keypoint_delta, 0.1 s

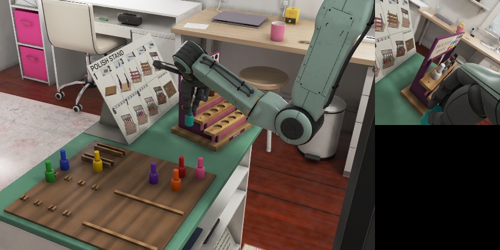R 20 640 1278, -11 99 7, 40 -2 92, 5, tips 19 44 148, 31 66 150, 8 69 150, -14 52 67. Base. Camera 803, 1 48 88, 100 -2 0

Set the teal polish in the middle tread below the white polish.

R527491539505500508501500499t502512496i498493498m500494497r500500500 B500500500
